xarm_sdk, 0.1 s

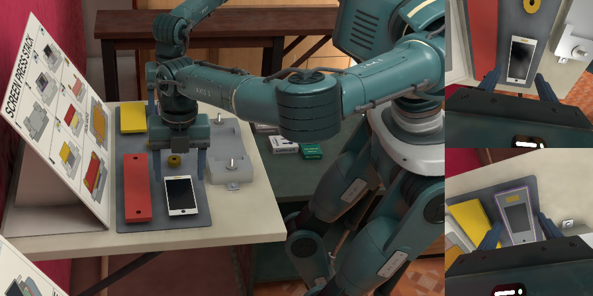R 484 -158 27, 0 0 -100, -100 -3 0, 76. L 481 147 69, 0 1 -100, -100 0 0, 70. Base. Camera 529 1063 759, -12 -82 -57, -99 12 3
right.set_servo_cartesian([483.8, -157.6, 27.2, -179.9, 0.1, -88.4])
right.set_gripper_position(587)
left.set_servo_cartesian([480.8, 147.3, 68.8, 179.8, 0.6, -90.1])
left.set_gripper_position(541)
base.move(0.0, 0.0, 0.0)

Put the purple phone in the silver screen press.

right.set_servo_cartesian([483.9, -157.4, 27.3, -179.9, 0.1, -88.4])
left.set_servo_cartesian([480.7, 147.3, 68.8, 180.0, 0.7, -87.5])
base.move(-0.2, 0.0, 0.0)
